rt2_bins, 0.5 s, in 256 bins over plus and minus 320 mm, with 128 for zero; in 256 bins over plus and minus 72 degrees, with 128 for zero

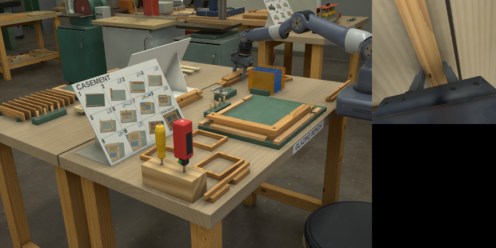R 784 -115 27, 24 0 -97, 97 1 24, 45. Base. Camera -347 1777 642, 58 -72 -38, -79 -61 -4

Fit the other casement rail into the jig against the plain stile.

0 120 141 167 128 130 128 175 128 128 128
